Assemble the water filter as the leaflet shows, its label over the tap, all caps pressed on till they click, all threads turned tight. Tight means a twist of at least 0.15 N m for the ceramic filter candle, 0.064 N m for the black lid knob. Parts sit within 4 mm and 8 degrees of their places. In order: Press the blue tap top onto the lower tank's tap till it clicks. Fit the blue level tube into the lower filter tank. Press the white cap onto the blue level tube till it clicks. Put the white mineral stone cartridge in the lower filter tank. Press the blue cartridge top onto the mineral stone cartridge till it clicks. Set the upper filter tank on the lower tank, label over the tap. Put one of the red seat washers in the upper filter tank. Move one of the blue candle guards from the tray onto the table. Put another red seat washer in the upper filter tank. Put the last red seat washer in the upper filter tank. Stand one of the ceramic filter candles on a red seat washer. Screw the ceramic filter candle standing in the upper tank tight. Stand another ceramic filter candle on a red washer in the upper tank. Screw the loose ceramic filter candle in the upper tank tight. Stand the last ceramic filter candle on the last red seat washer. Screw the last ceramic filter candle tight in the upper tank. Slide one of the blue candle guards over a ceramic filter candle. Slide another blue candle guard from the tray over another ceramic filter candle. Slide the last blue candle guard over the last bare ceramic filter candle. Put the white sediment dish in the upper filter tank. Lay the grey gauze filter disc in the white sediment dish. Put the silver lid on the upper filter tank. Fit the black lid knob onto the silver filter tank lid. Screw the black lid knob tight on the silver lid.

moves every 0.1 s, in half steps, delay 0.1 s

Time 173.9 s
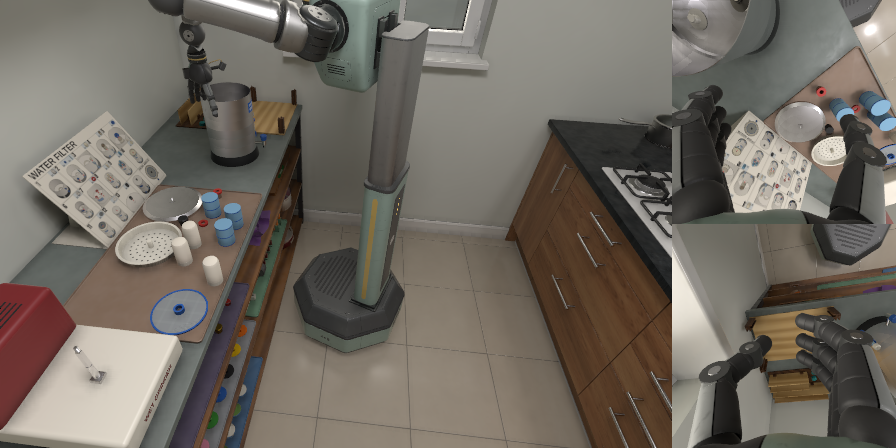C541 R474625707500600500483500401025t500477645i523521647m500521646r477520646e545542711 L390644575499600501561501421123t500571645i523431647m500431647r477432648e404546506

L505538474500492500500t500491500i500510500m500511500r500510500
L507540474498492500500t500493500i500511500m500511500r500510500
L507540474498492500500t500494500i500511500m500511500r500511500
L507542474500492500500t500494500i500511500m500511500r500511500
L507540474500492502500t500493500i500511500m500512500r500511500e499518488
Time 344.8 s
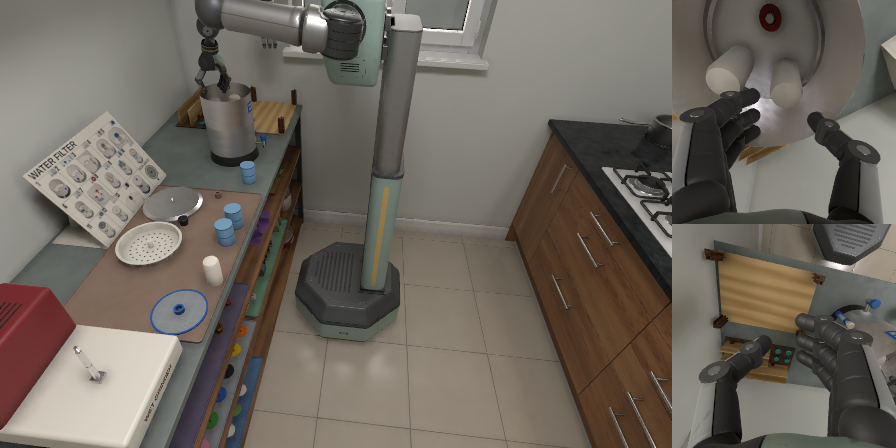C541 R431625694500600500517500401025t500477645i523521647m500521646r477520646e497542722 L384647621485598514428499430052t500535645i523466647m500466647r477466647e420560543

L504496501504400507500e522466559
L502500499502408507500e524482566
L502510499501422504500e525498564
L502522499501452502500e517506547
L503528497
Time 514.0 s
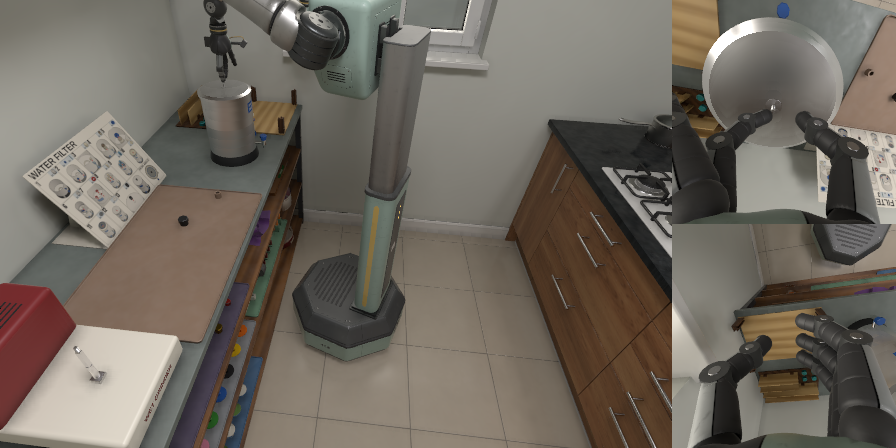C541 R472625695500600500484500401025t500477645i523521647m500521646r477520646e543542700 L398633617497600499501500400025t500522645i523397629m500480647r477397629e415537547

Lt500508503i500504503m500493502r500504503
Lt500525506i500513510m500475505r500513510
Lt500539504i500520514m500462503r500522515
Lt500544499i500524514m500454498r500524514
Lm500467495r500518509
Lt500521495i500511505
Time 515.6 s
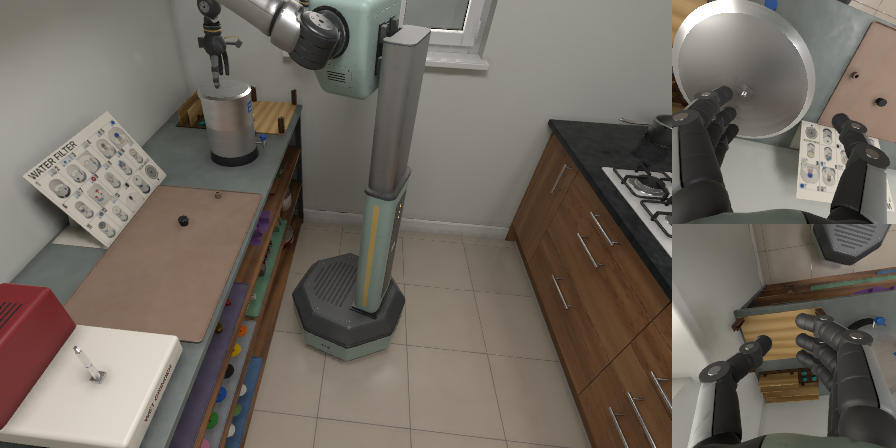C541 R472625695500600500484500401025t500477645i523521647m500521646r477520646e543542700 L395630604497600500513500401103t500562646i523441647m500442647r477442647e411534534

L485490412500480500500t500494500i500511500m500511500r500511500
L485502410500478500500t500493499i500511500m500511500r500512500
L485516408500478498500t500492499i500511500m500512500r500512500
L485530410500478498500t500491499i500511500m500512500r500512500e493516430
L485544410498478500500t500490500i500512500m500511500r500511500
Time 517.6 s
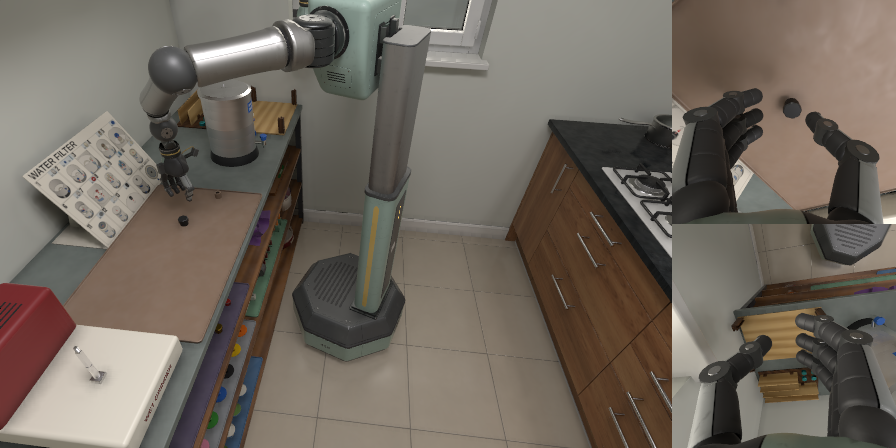C541 R472625695500600500484500401025t500477645i523521647m500521646r477520646e543542700 L377694509500600500580500440046t500533645i523469647m500469647r477469646e415576463

L495526472
L500510488500498502500
hold
hold
hold
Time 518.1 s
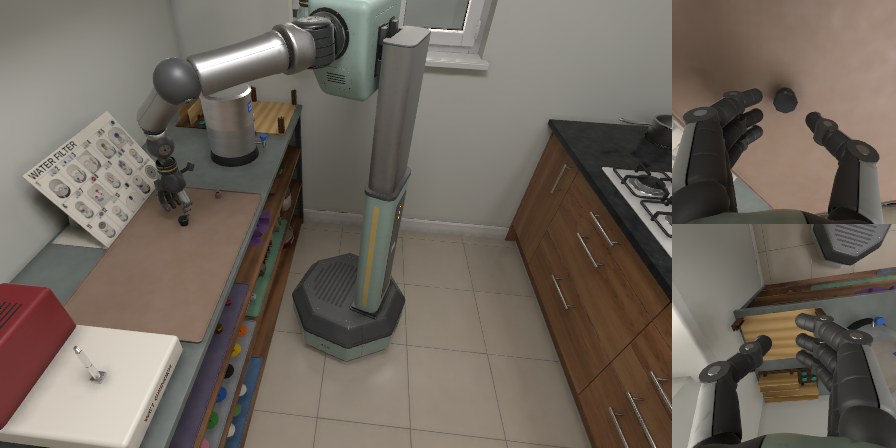C541 R471625695500600500484500401025t500477645i523521647m500521646r477520646e543543700 L375701502500600500583500445046t500533645i523469647m500470647r477469646e416580462

L502498498
hold
L502498500
hold
L502498502
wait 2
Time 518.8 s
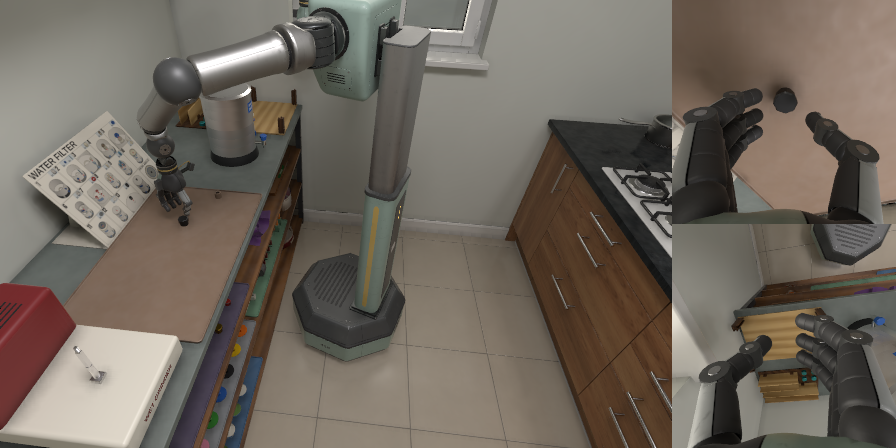C541 R471625695500600500484500401025t500477645i523521647m500521646r477520646e543543700 L375701502500600500583500445046t500533645i523469647m500469647r477469646e416580462

hold
L502518498
L504538496
L504544496
L502540498
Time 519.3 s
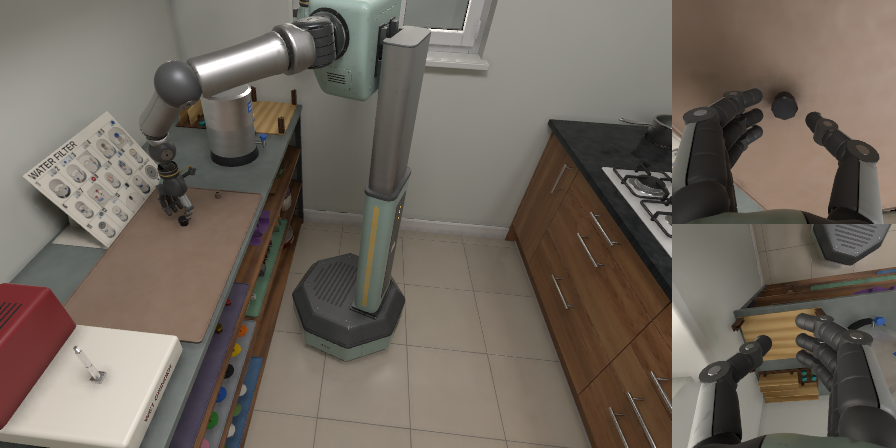C541 R472625695500600500484500401025t500477645i523521647m500521646r477520646e543543700 L375707502500600500583500445046t500533645i523469647m500469647r477469646e415582463

L504528498
L504514500
L502504500
hold
hold
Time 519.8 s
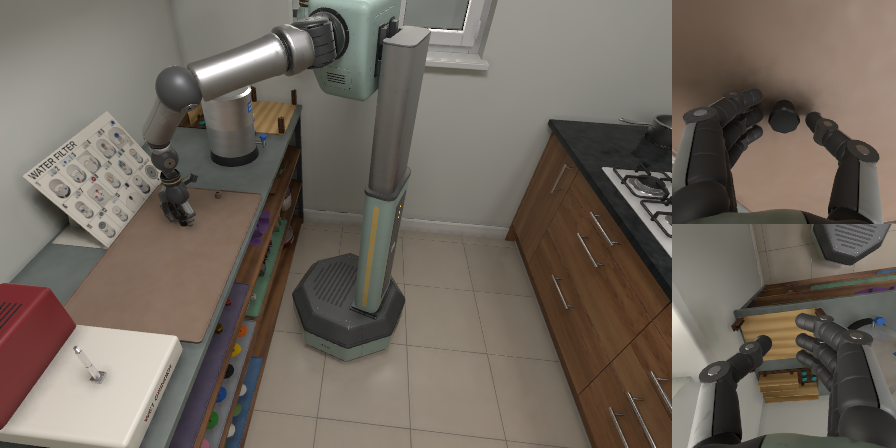C541 R472625695500600500484500401025t500477645i523521647m500521646r477520646e543543700 L376712501500600500583500445046t500533645i523469647m500469647r477469646e414586466

Lt500497500i500504500m500504500r500503500
Lt500493500i500507500m500507500r500507500
Lt500490500i500511500m500510500r500510500
Lt500488500i500506500m500505500r500511500
Lt500495500i500506500m500505500r500505500
Lt500501500i500504500m500501500r500505500
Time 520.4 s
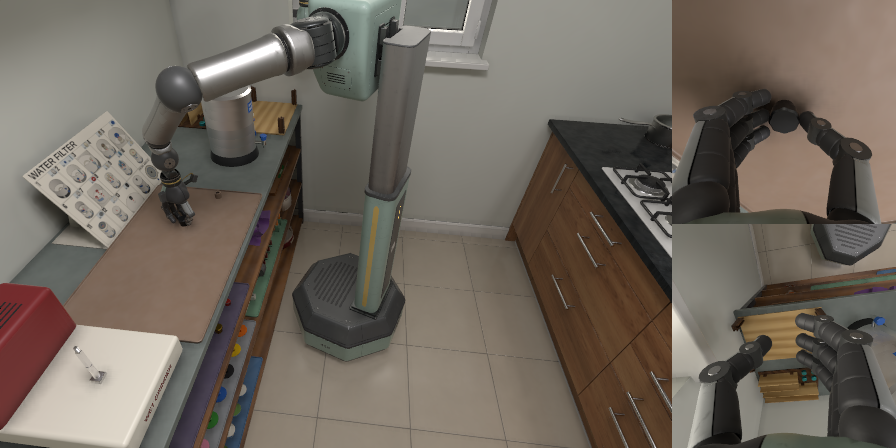C541 R471625695500600500484500401025t500477645i523521647m500521646r477520646e543543700 L376712501500600500583500445031t500525645i523478647m500476647r477479647e414586466

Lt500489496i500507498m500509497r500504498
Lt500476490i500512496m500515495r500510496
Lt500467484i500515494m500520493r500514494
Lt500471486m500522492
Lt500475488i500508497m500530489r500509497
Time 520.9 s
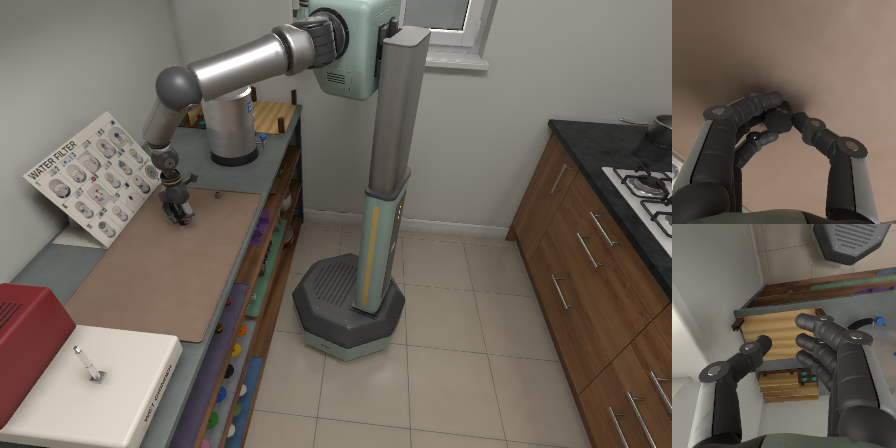C541 R471625695500600500484500401025t500477645i523521647m500521646r477520646e543543700 L376712501500600500583500445027t500516642i523491643m500472648r477489643e414586466

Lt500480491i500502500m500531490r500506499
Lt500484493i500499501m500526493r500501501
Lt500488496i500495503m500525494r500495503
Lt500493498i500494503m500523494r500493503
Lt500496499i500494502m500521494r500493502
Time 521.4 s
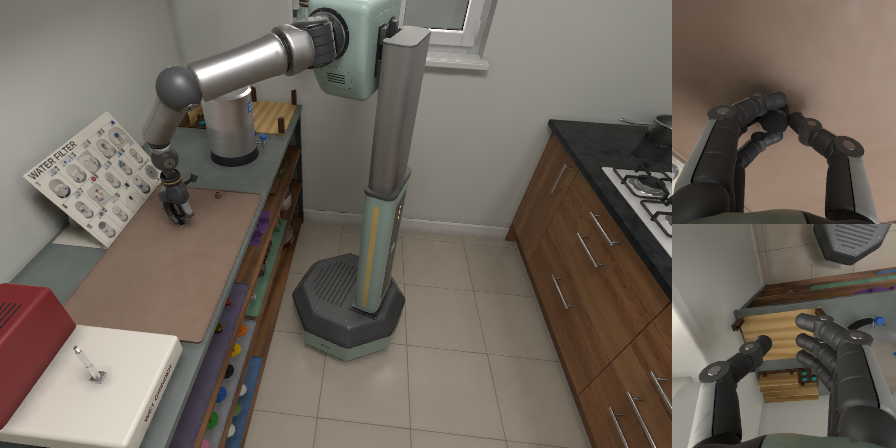C541 R471625695500600500484500401025t500477645i523521647m500521646r477520646e543543700 L376712501500600500583500445028t500514642i523493643m500469649r477492643e414586466

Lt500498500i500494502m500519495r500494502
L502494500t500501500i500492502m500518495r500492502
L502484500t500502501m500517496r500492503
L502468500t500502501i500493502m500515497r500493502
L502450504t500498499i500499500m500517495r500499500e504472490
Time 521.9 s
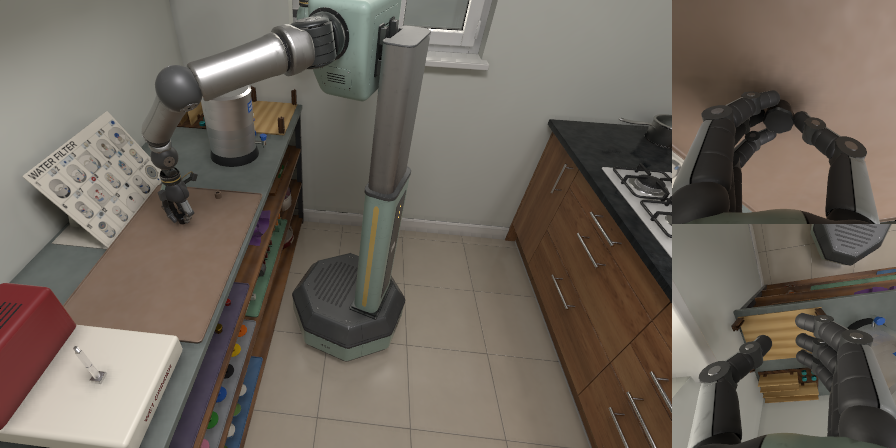C541 R471625695500600500484500401025t500477645i523521647m500521646r477520646e543543700 L376710501500600500583500445029t500520644i523485645m500473648r477484646e415585465

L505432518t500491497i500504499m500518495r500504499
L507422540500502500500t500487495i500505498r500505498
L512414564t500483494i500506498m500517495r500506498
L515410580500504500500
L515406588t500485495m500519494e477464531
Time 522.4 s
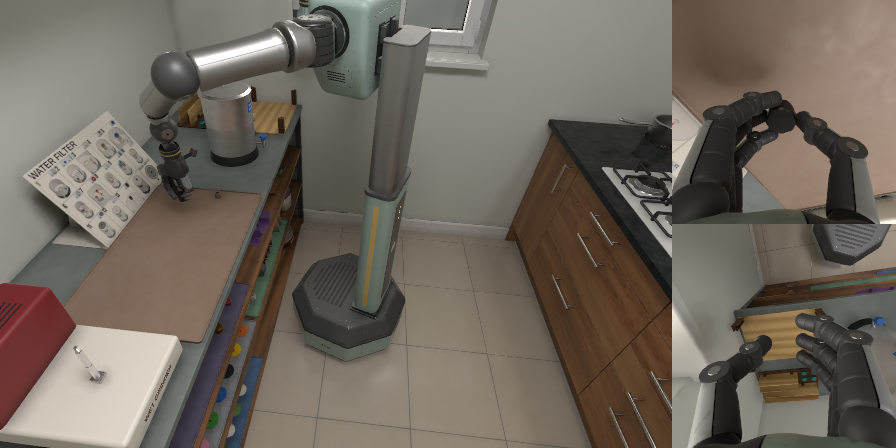C541 R472625695500600500484500401025t500477645i523521647m500521646r477520646e543542700 L377690512499600500583501444028t500521645i523489644m500475648r477488644e416577462

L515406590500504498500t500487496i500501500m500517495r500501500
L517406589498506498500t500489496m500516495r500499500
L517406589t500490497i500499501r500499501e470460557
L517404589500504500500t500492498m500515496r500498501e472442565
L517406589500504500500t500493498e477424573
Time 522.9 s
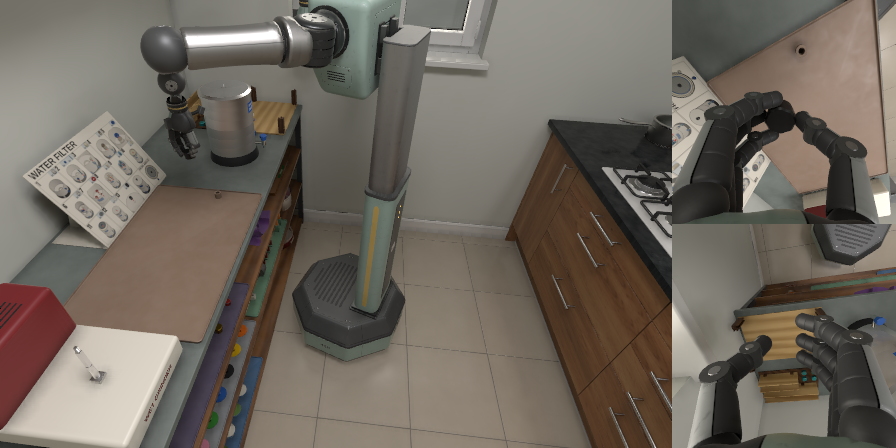C541 R471625695500600500484500401025t500477645i523521647m500521646r477520646e543542700 L381664537499600500580500441029t500520645i523489644m500474648r477488644e409567472

L517406589500504500500t500493498i500499500m500514496r500498500e485410577
L517406587500506500500t500495498i500498500e491420578
L515408588i500497501m500513497r500498501e499422580
L515412588500504498500m500514496e503430584
L515418590500506498500t500491497i500500501m500516495r500501500e507442584
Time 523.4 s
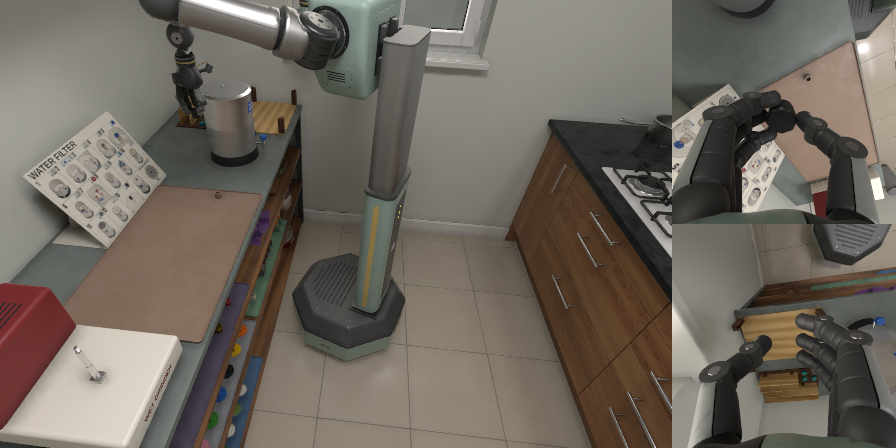C541 R472625695500600500484500401025t500477645i523521647m500521646r477520646e543542700 L386639562499600500578501437029t500522645i523487645m500475648r477486645e406545492

L517434587t500489497i500502499e513446586
L515452588500504500500m500516495e515456588
L515464592502506500500e511474590
L517482591502504500500t500490497m500515496
L517498591500504500500
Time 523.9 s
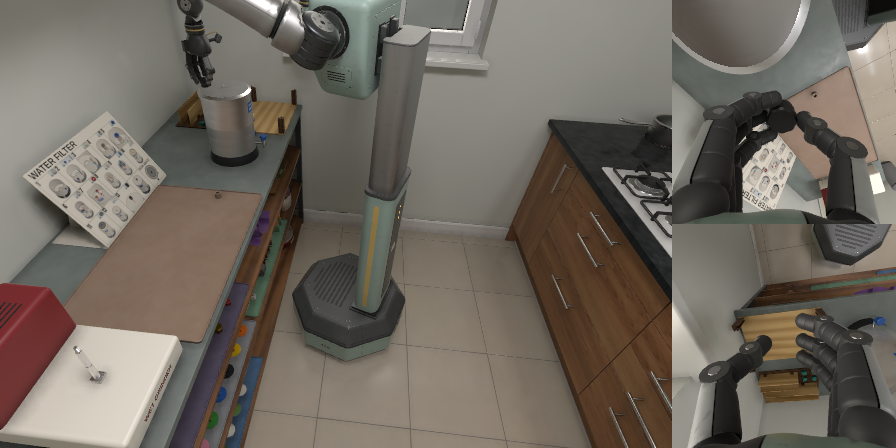C541 R472625695500600500484500401025t500477645i523521647m500521646r477520646e543542700 L390624588500600500574500433029t500522645i523488644m500476648r477487645e409531516

L517512591500506500500t500491497i500499500m500514496
L515520592t500492498
L515524588502504502500i500499501m500514496e521522593
L515522576502504502500m500515495r500499500
L512516558502504502500
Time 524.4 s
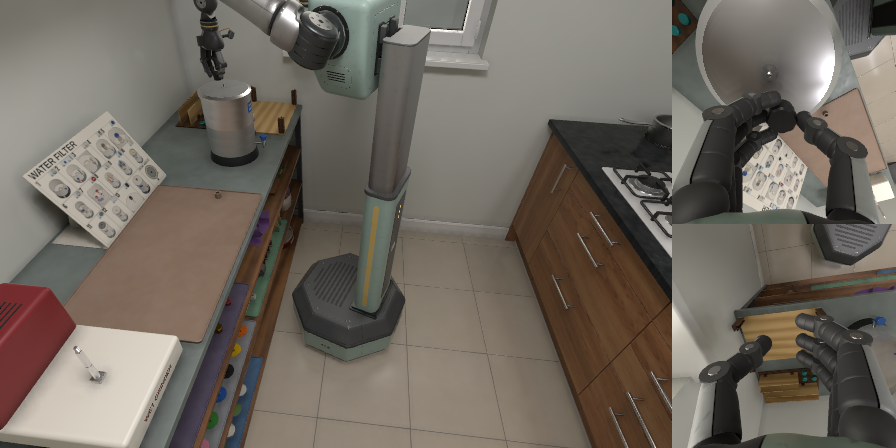C541 R472625696500600500484500401025t500477645i523521647m500521646r477520646e543542700 L394629613500600499572500430029t500522645i523487645m500475648r477487645e413535541

L509510536t500492498m500513496
L505504516t500493498
hold
Li500499500m500512497
hold
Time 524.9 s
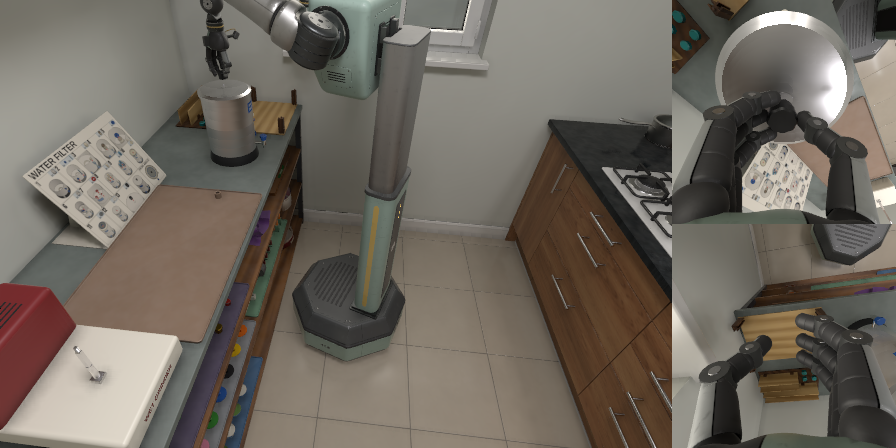C541 R472625695500600500484500401025t500477645i523521647m500521646r477520646e543542700 L395631621499600500571500429029t500522645i523487645m500476647r477486645e416539551

hold
L502508498498500498500m500514496
L502516496494500496500
L502522494
L502522494496500498500
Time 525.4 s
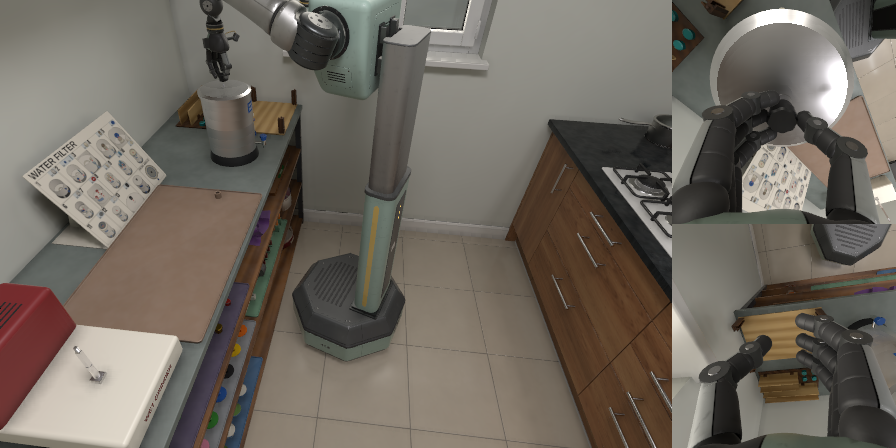C541 R472625695500600500484500401025t500477645i523521647m500521646r477520646e543542700 L396634621501600497571497429029t500522645i523486645m500476648r477486645e417540553

L500518494
L500514496
L502510496
L502504496
L502502496
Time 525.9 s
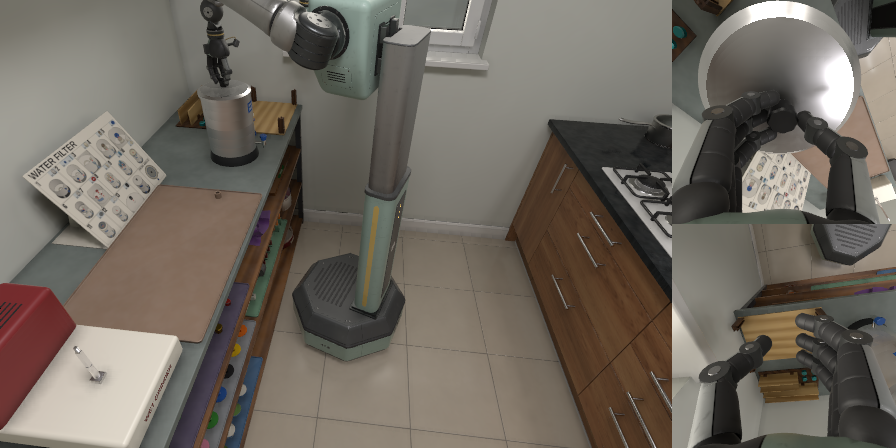C541 R472625695500600500484500401025t500477645i523521647m500521646r477520646e543542700 L395638621501600496571496429029t500522646i523486645m500476647r477486645e416543554

Lt500492497i500501500
hold
Lt500491497
L502502496500506500500t500489497m500515496r500501500
L502500496500528500500t500488496i500502499m500515495r500502499
L502500498500556500500e512484512
L502502498500584500500
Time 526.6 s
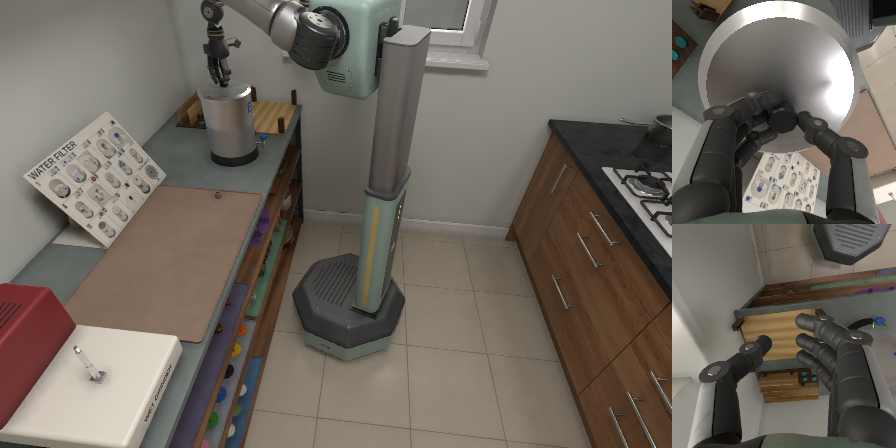C541 R472625695500600500484500401025t500477645i523521647m500521646r477520646e543542700 L395638621501600496559496420029t500522645i523488645m500476647r477487645e417543554

L502500498500602500500
L502500498500610500500t500487496m500516495
L500500498500614500500i500501500r500501500
L502500500498610498500t500486496e506496504
L502500500498610498500e498506500
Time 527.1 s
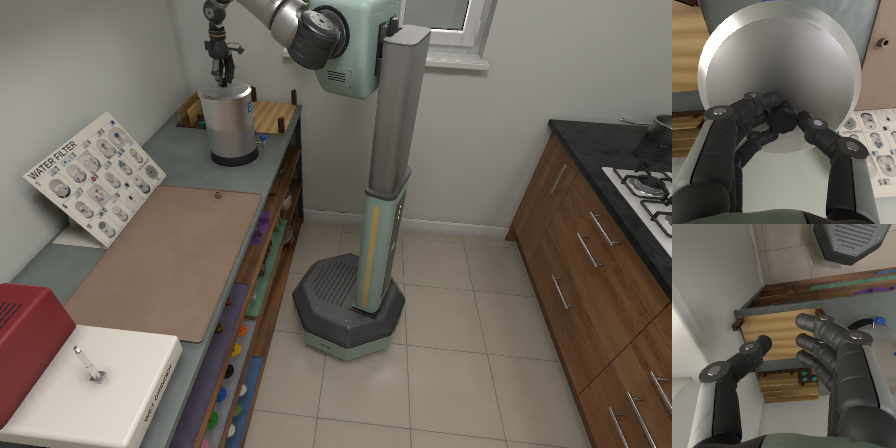C541 R472625695500600500484500401025t500477645i523521647m500521646r477520646e543542700 L395638621496600497465496406029t500522645i523489645m500476647r477488644e420535555

L500500498500610500500
L502500498500612500500t500488496m500514496e498496494
L502500498500612500500t500489496i500499500r500499500e494506494
L502500498500610500500t500491497m500513497r500498501
L502500498500614500500e500496498
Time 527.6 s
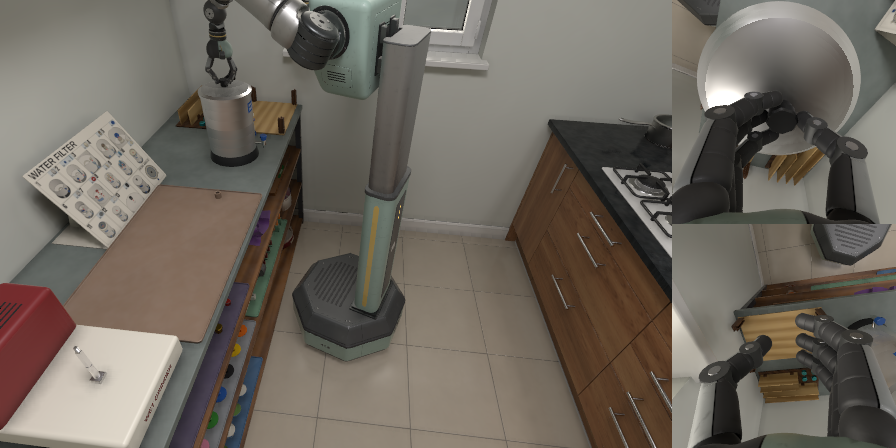C541 R472625695500600500484500401025t500477645i523521647m500521646r477520646e543542700 L395639621496600501401496484029t500522645i523489645m500476647r477488644e419535553

L504500498500612500500m500515496
L504500498500612500500
L504500496498610500500e506496506
L504500496498612500500
L502500496500610500500t500490497m500515496r500501500e506496506
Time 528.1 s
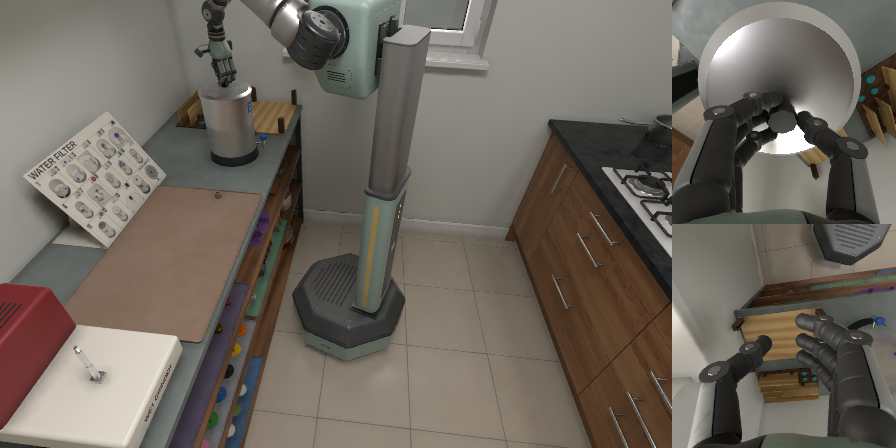C541 R472625695500600500484500401025t500477645i523521647m500521646r477520646e543542700 L395639621499600504438496579029t500522645i523488645m500476647r477487645e421531552

L502500496500610500500t500489497e504502508
L502500494500608498500e502506508
L502500494500606500500e502506510
L500500494500606500500e500508512
L500500494500606500500t500491497m500514496r500499500e501510514
